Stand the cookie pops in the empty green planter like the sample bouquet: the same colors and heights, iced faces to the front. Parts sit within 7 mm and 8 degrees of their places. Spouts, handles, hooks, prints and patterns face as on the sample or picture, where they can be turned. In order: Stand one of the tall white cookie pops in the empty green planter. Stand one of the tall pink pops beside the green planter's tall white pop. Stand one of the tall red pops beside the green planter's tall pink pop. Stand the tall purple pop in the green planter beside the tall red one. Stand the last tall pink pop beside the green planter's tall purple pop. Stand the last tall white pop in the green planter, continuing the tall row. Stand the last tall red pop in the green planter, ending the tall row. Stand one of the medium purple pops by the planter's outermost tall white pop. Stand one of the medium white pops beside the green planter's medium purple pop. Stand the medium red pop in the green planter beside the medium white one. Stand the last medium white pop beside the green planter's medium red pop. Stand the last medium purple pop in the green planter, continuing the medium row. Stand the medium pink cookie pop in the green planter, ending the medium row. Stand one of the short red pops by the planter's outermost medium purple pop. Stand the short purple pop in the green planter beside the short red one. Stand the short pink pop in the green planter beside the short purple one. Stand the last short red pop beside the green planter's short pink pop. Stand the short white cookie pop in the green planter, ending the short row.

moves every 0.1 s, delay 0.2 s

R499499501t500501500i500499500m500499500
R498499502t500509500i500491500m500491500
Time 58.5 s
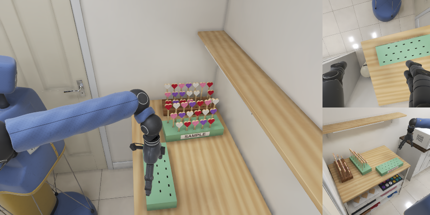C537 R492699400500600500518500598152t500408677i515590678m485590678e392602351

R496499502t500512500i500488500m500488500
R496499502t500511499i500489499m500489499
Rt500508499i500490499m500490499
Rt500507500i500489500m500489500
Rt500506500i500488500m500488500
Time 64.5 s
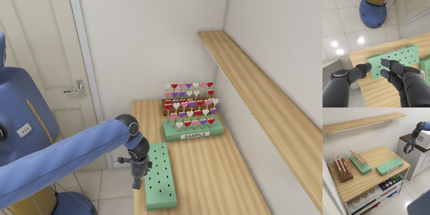C537 R478711402496597525519476595022t500477676i515522678m485522678e395612315

R485506495507502500500e485532475
R485505493507502500500e482531475
R485504491506502500500e480532474
R484504490506502500500e478533474
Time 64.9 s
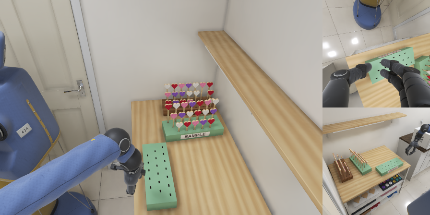C537 R472715400497594535521466592022t500477676i515522678m485522678e389625304

R483504489506503500500e475531475
R483503487506503499500e473529477
R483502485506503499500e471531477
R482502484505504499500e469530478
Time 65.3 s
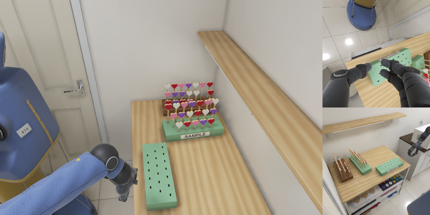C537 R466717395499590543524459588022t500477676i515522678m485522678e379638293

R482502483505504499500e467529479
R481502482504504498500e465527481
R481502480503505498500e463525482
R480501480503505499500e463522484
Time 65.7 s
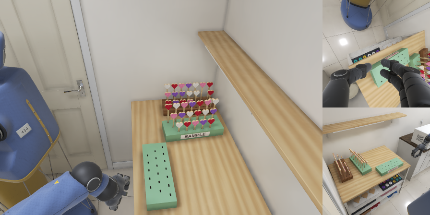C537 R458718387504586550528451582022t500477676i515522678m485522678e365650284

R480500479503505499500e462520486
R479500478502505498500e459517487
R479500477502505498500e458515489
R478500477501505498500e458516489
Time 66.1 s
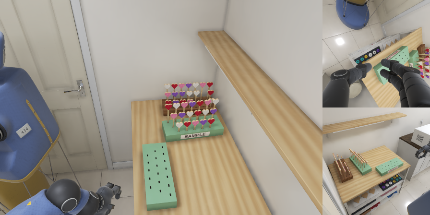C537 R449719377511584553533446578022t500477676i515522678m485522678e349660277

R478499478500505498500e460514492
R477499478500505499500e459508493
R477499478499506499500e459506495
R477498478499506498500e458506496
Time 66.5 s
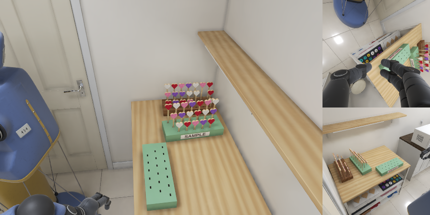C537 R440719366518583553537444574022t500477676i515522678m485522678e331666272

R477497479498505498500e459504496
R475500477498505499500
R475499478498505499500
R478495481497505499500
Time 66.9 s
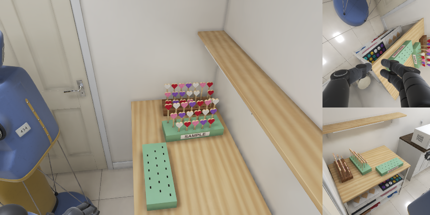C537 R430720356524583550542445572022t500477676i515522678m485522678e314667270

R479497483497504499500
R479496484497504499500
R479495485497504500500
R480495486496504500500
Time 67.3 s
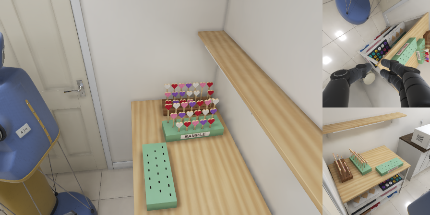C537 R421718347529585545546447571022t500477676i515522678m485522678e297666271

R482496487496503500500e471492504
R482496488497503500500e472489505
R481495487496503500500e471487506
R482494489496503500500
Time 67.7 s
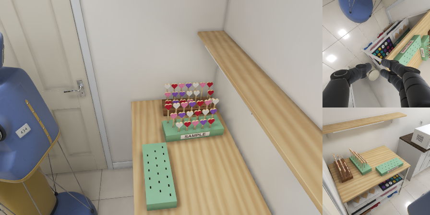C537 R414717341532586540549449571022t500477676i515522678m485522678e286664272

R486495492497503500500
R488495493497502500500
R489496494497501500500e483490505
R490496495498501500500
